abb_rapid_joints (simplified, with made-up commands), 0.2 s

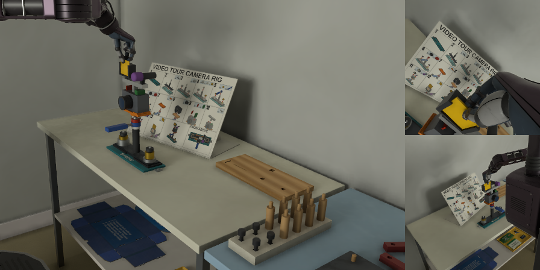R joints 96 57 -100 117 54 -68 66, 521 -190 343, 3 -5 -100, 100 3 3, 0, tips 12 35 104, 18 45 106, 2 44 105, -9 36 47, -18 35 43. Torso joints 759. Base. Camera -215 -1555 636, 59 74 -34, 79 -61 3
MoveAbsJ [96.0,56.8,-100.0,116.5,54.2,-67.7,65.7], v10, fine, tool0;
g_MoveTo 0.0;
Set_thumb [12.4,35.1,104.4];
Set_index [17.9,45.1,105.7];
Set_middle [2.3,44.4,105.2];
Set_ring [-8.7,35.9,47.3];
Set_little [-18.2,34.8,42.8];
Set_torso [759.2];
Set_base [0.0,0.0,0.0];

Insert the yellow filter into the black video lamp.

MoveAbsJ [94.7,56.8,-99.0,116.3,53.7,-68.0,65.5], v30, fine, tool0;
g_MoveTo 0.2;
Set_thumb [15.4,54.1,96.4];
Set_index [17.6,35.8,102.5];
Set_middle [4.6,35.5,100.2];
Set_ring [-8.9,35.3,47.0];
Set_little [-17.9,34.8,42.7];
Set_torso [763.7];
Set_base [0.1,-0.1,0.0];
